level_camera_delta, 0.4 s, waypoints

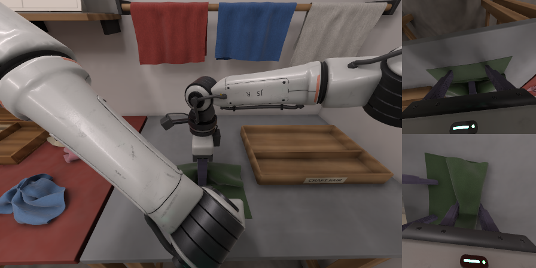R 3 393 321, 0 100 0, -1 0 100, 52. L 5 395 213, 0 85 53, -100 0 0, 99. Base. Camera 413, 0 60 80, 100 0 0

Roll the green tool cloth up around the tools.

R500501509500500500499 L500503500499500500501 B500500500
